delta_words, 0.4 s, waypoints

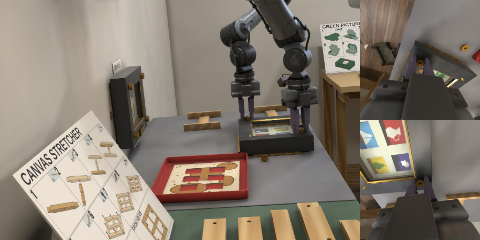R 191 402 1762, 0 100 1, -100 0 2, 20. L 322 401 1527, 0 100 0, -98 0 -18, 21. Base. Camera 1349, -2 22 98, 100 10 0

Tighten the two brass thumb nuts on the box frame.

R right 1 down 1 near 1 cw 53 close 20 L right 1 down 1 near 2 cw 53 close 21 B500500500
